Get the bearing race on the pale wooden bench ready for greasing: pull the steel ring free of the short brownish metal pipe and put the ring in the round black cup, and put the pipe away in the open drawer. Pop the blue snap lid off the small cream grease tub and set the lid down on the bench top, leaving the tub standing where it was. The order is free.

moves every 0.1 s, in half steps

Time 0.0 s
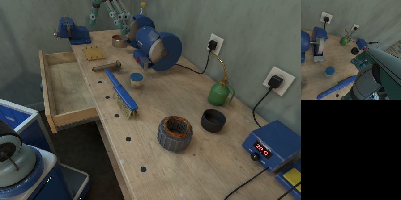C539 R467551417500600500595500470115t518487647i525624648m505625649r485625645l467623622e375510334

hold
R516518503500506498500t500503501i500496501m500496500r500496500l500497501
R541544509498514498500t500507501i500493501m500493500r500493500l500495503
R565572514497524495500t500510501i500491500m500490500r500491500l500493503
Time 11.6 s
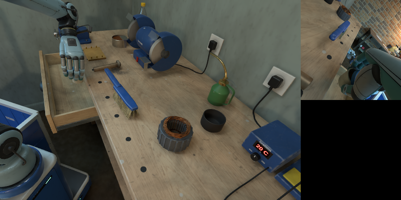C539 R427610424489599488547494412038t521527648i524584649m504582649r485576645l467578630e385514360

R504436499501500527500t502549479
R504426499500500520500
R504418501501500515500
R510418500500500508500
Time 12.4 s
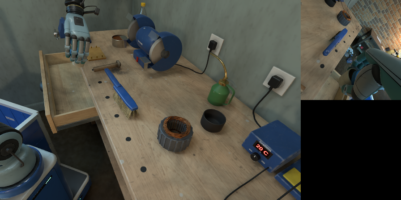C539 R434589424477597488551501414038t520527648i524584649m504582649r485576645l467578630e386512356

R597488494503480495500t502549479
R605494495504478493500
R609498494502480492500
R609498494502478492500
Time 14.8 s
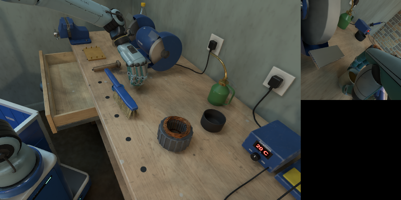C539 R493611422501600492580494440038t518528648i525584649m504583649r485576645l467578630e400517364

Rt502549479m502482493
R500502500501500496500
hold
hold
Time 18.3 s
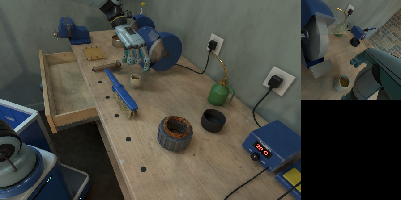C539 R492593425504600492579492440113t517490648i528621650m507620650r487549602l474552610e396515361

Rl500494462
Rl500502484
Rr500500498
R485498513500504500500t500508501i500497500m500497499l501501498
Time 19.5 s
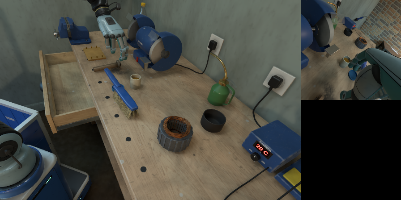C539 R468591444505600496561494421068t518515648i528600649m507601649r488547579l475547571e395517372

R406508558517534495500t500509500i500489500m500489500
R423518547515530497500t500498500i501500500m501500500
R444532533t501512498i500494499m500494498r500501498l500500498
R465548519t500499500i500498500m500498500r500501500l500499500
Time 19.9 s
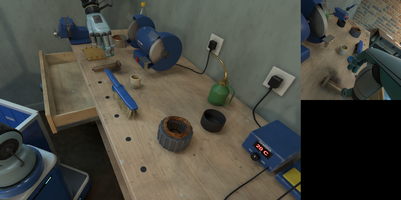C539 R456592452508600503548499412056t518520648i528593649m507594649r488547579l475547571e393518376

R481558510t500502500i500495500m500496500
R493552505t501509499i500495500m500496500r499500500l501500500
R498534502t502529493i499487498m500487497r500500497l501501497
Rt500499500i500499500m500500501r500500501l500501500
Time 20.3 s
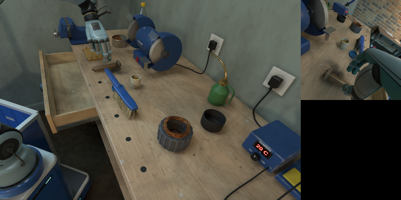C539 R452601454507600504546500411030t519536646i528583649m507584648r488548577l475547570e394519378

Rt499487502i501505501m500504501r500500501l500500501
Ri501507501
hold
R500502500t500500501i500499500m500499500
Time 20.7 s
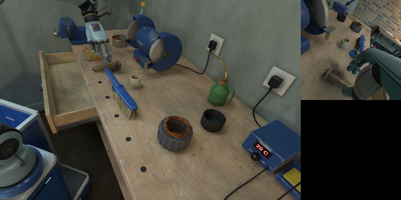C539 R452602454507600504546500411046t518524648i528587649m507588649r488548578l475547571e394519378

R500520500t500501500
R500540500
R500554500
R500554500
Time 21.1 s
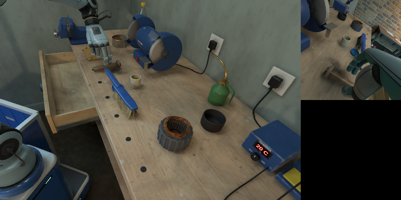C539 R452607454507600504546500411044t518525648i528586649m507587649r488548578l475547571e394520379

R500548500
R500540498
R500528498e504498509
hold
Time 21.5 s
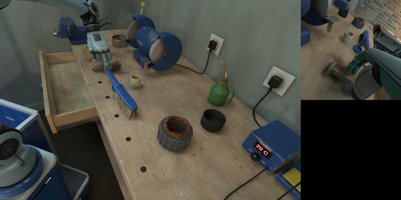C539 R452613454507600504546500411044t518525648i528586649m507587649r488548578l475547571e395521381

hold
R500500500t500501500i500498500m500499500
Rt500504500i500495500m500496500
Ri500495500m500496500
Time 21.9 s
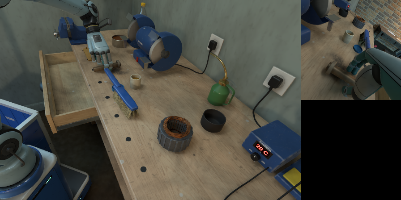C539 R453614454507600504546500411041t518526648i528584649m507585649r488548578l475547571e395520381

Rt500504500i500495500m500496500
Rt500504500i500495500m500496500
Rt500504500i500495500m500496500
Rt500504500i500495500m500496500
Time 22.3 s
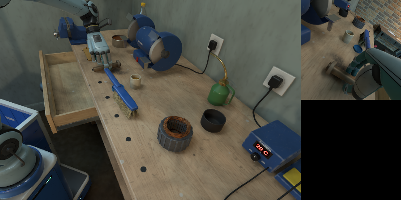C539 R453614454507600504546500411031t518531648i528578649m507580649r488548578l475547571e395520381

Rt500504500i500494500m500496500
Rt500499500i500494500m500496500
Rt500499500i500494500m500496500
Ri500499500m500496501
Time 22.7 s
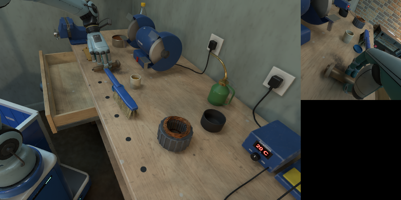C539 R453614454507600504546500411024t518532648i529571650m507575649r488548578l475547571e395520381

Rm500496500
Rm500495500
Rm500494500
Rt501512497i499494498m500496498
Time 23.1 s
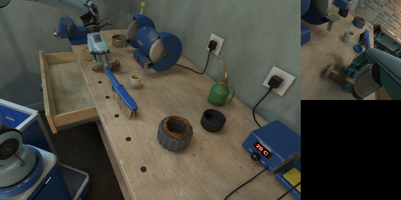C539 R453614454507600504546500411022t518531648i529571650m507571650r488548578l475547571e395520381

Rt503533489i497484494m499488493r500500497l500500498
Rt506549478i496477490m499480488l501500497
Rt507551474i495475488m499476486r500500496
Rt507551474i494474488m497475486r500500497l501501497
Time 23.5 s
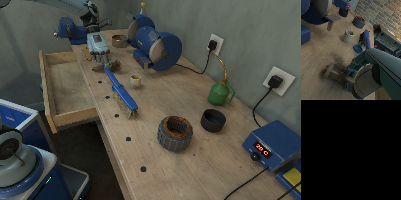C539 R453615454507600504546500411017t518535648i531568649m509570649r488548575l475547568e395520381

Rr500500497l501501497
Rr500501497l501501497
Ri499472487r500501497l500501497
hold
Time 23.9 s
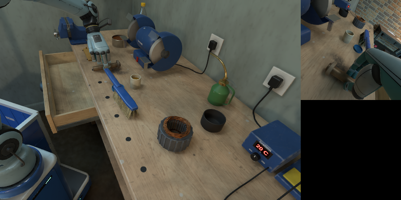C539 R453615454507600504546500411017t519536648i524570649m507569649r488548571l475548564e395520381

Rt506550474r500501497l500500497
hold
Rt505550474r500501497l500501498
R500490500
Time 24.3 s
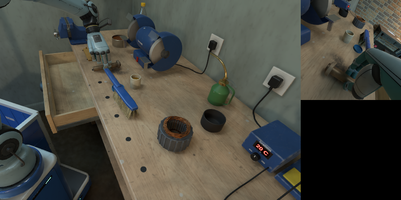C539 R453615454507600504546500411017t519535648i527569649m507569649r488549568l474548561e395520381

R500474500
R498462500500490502500r499502499
R496458499497470504500
R495462497495448505500
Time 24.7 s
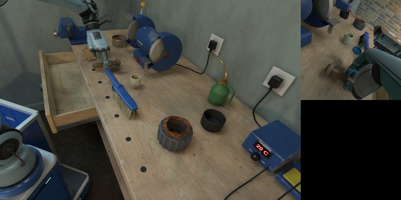C539 R452610454506600504550500414017t519535648i527570649m507569649r488551567l474549561e394519379

R495470497493430505500t504550474
R493476494492420507500
R491480494492416507500
R489482494495416505500
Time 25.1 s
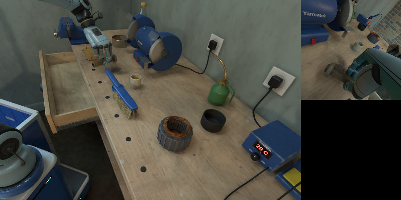C539 R451607453502600501577500436017t518535648i527569649m507569649r488551567l474550561e390516369

R487486493498414502500
R485488493500414500500
R486492491502414500500
R486492491502414500500t504550475
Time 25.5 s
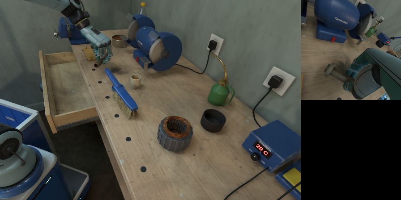C539 R449605452500600499599500484017t518535648i527569649m507569649r488551567l474550561e385513355

R486494491502414498500
R485494493502414498500
R485496493502414498500
R485496493502416500500
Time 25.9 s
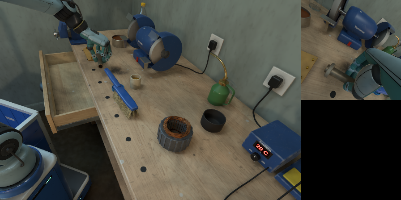C539 R447604451500600499597500526017t518535648i526569649m507569649r488551567l474550561e380512342

R485498493502420500500
R485498493502426500500
R487498493502430500500
R487498493502434500500
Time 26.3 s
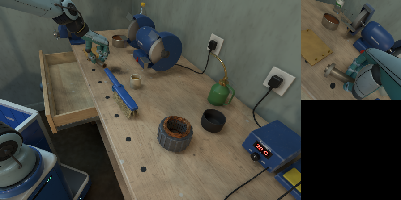C539 R444604450500600499573501569017t518535648i526569649m507569649r488551567l474550561e377512335

R489500496504436501500
R491500496504436501500
R491502496502436502500
R489502496502434502500
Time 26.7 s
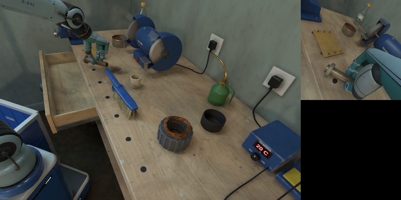C539 R443605449501600499544500590017t518535648i526569649m507569649r488551567l474550561e376511335

R489502496502434502500
R486500497502432502500t503550475i497473488
R488502498502432502500
R486506497502432502500
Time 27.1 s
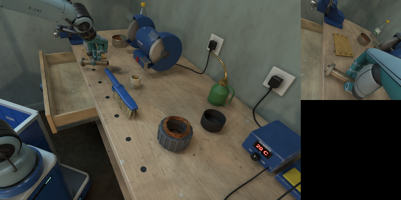C539 R441605448501600499508501600017t517535647i524569649m507569649r488551567l474550561e378512338

R488514498502432502500i499472486
R486520497502432502500
R488528498502432502500
R488528498501440504500i496476489
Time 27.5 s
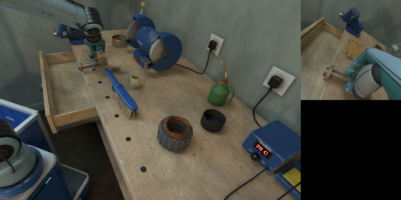C539 R439609447501600500471500596016t514535647i528567649m507570649r488551567l474550561e383513344

R492518498499460504500
Rt509550475i494478490m498473485
R498502500500492502500i493481491m498472484
Rt515548476i496480490m498470482
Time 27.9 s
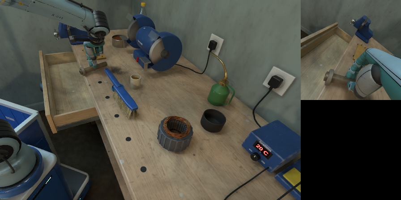C539 R438611447500600500454500589000t512553642i523557645m508563646r488551567l474550561e387513348

R500504500t512533481i499483492m498480489
hold
Rt506490507i505512505m501502503r500497512l501497510
Rt505491507i503513506m501498502
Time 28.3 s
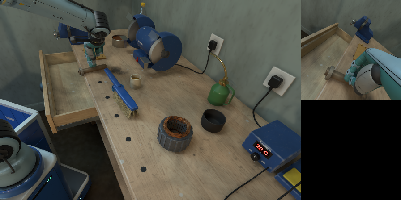C539 R438611447500600500454500589000t513556642i526551643m507565648r488551567l474549561e387513348

Rt505495505i502508505m501497501
Rt503506499i500499500m500497499
Rt502518493i498492496m499494496r500500499l500500499
R500498500t501507496i499501498m500501498l500500499
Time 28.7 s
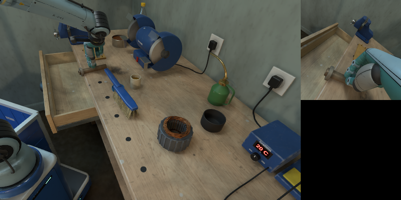C539 R438611447500600500454500589000t518552647i528562648m507562648r488548578l475546570e387513348

R498492500t500487501i501514501m500515501r500499500l501500500
R498490502500494500500t500474502i502518501m500523502r500500501l501500501
R496494501500490500500t500474502i500520501m500520501
R494498501500486500500l500500501
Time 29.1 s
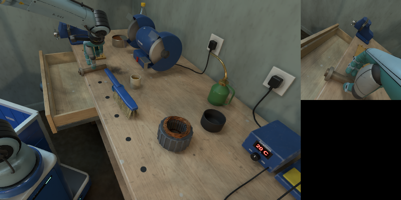C539 R437610447500600500453500588027t518534648i529577649m507580649r488548578l475546570e387513348

R494500501500484500500
R494500501500484500500i500502500
R494502501500484500500
R494510501500488500500
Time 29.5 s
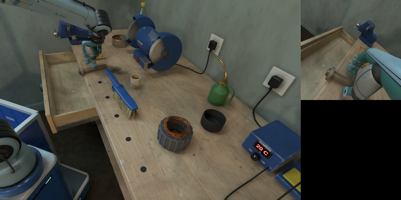C539 R436610447500600500444500583045t518524648i528587649m507587649r488548578l475546571e388513350

R496518499
R498526500500496500500
R500530500
R500528500
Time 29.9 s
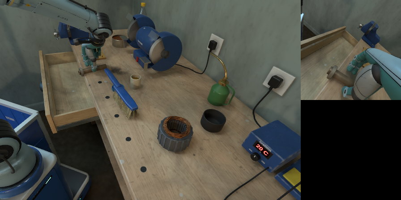C539 R436613447500600500441500581045t518524648i528587649m507587649r488548578l475546571e390514351

R500522500
hold
R500506500
hold
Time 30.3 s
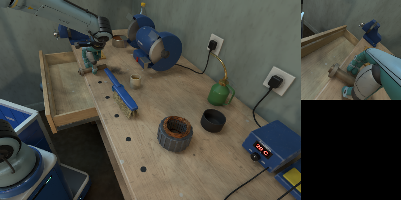C539 R436616447500600500441500581045t518524648i528587649m507587649r488548578l475546571e390514352

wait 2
Rt500504500i500497500m500497500
Rt500505500i500495500m500496500
Rt500505500m500496500
Rt500504500i500495500m500496500
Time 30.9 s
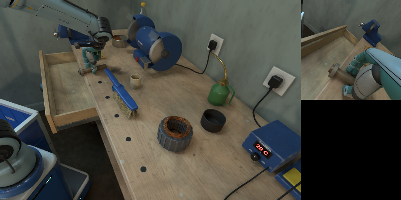C539 R436616447500600500441500581037t518529648i528582649m507583649r488548578l475546571e390514352

Rt500504500i500495500m500496500
Rt500504500i500495500m500496500
Rt500504500i500495500m500496500
Rt500504500i500495500m500496500
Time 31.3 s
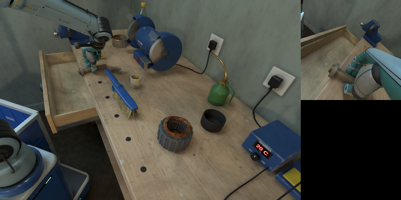C539 R436616447500600500441500581028t518532648i528577649m507578649r488548578l475546571e390514352

Rt500504500i500495500m500496500
Rt500505500i500495500m500496500
Rt500499500i500500499m500496500
Ri500500499m500496500
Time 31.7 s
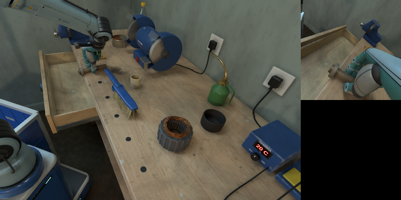C539 R436616447500600500441500581021t518535649i529573650m507574649r488548578l475546571e390514352

Rt500510498i499494499m500498499l500500499
Rt502526492i498487497m499492496r500500497l500501497
Rt504539485i497482494m499486493l501500497
Rt505540483i496480492m499483492r500500496l501501497
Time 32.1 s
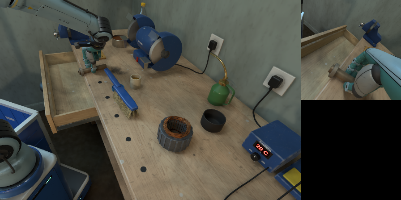C539 R436616447500600500441500581018t518537648i528572649m507572649r488548576l474547568e390514352

Ri496479492r500500497l501501497
Rr500500497l501501497
Rr500501497l500501497
Ri497479491r500501497l500501497
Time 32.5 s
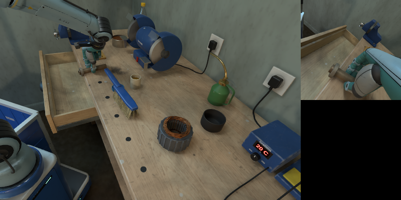C539 R436616447500600500441500581017t518537648i527572650m507572649r488548572l475548565e390514352

hold
Rr500501497l500501497
hold
R503500496500508500500
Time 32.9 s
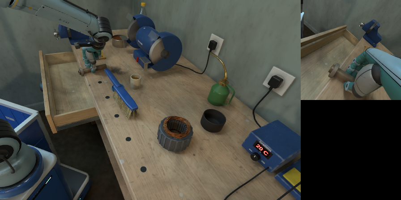C539 R436616447500600500441500581017t518537648i527571649m507572649r488550568l474549561e390514352

R506500493500516500500r500501498
R506500491500524500500
R508500491500526500500
R508500493
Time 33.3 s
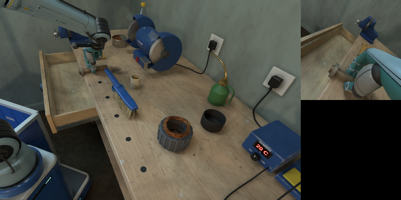C539 R437616446500600500450499587017t517537648i527571649m507572649r488550567l474550561e388514350

R509498498
R508500502
R509500504
R509500504
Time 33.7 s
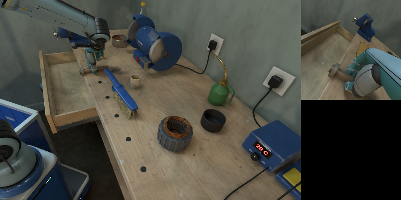C539 R438616446500600500454500589017t518537648i527571649m507572649r488550567l474550561e388514349

R509500504
R509498504
R511498504
R511500504
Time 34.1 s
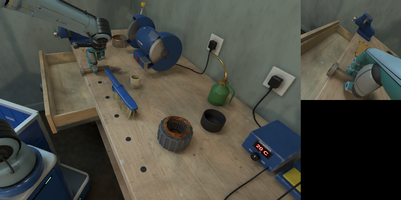C539 R439616447500600500454500589017t518537648i527572649m507572649r488550567l474550561e389514350

R511500504
hold
hold
hold
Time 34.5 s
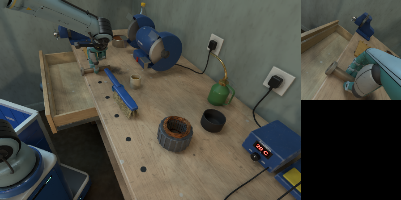C539 R440616447500600500454500589017t518537648i527572649m507572649r488550567l474550561e390514351

R504500503
R507500504
R509500504
R509500504t503538483i497478491r499501499
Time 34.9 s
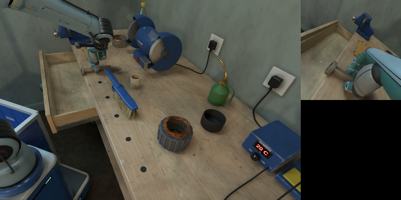C539 R441616448500600500454500589017t518537648i527572649m507572649r488550567l474550561e390514351

R509498506
R509498506
R507500504
hold
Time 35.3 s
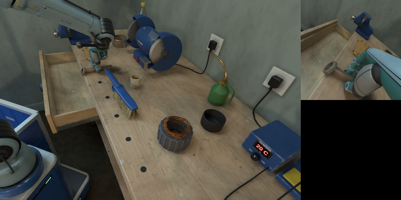C539 R442616448500600500454500589017t517537648i528571649m507572649r488551566l474550560e391514352

R502500500
hold
hold
R496494499
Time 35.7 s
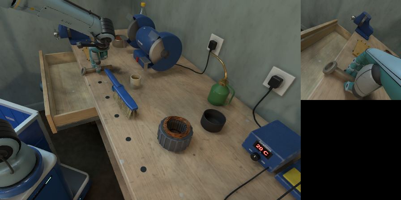C539 R442616448500600500454500589017t517537648i528571649m507572649r488551566l474550560e391514352

R495488497
R493482496
R495478497500500498500
R498474500501502496500
